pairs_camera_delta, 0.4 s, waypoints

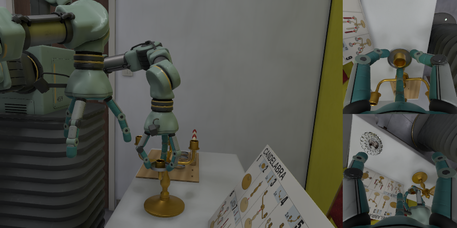R -176 54 553, -4 98 17, 10 -17 98, 142, tips 0 -82 147, 71 41 147, -71 41 147. L -31 138 720, -4 98 17, -95 2 -32, 51, tips 0 34 146, 30 -17 146, -29 -17 146. Base. Camera 464, 4 -98 -17

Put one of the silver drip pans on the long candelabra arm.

R: position x=+0 y=+0 z=+0 | L: position x=-1 y=+1 z=+0 rotation rx=+0.1 ry=+0.0 rz=+0.1 grip=-15 thumb thumb_x=+0 thumb_y=-7 thumb_z=-2 index index_x=-8 index_y=+5 index_z=-2 middle middle_x=+8 middle_y=+5 middle_z=-2 | base forward=+0 left=+0 turn_left=+0.0
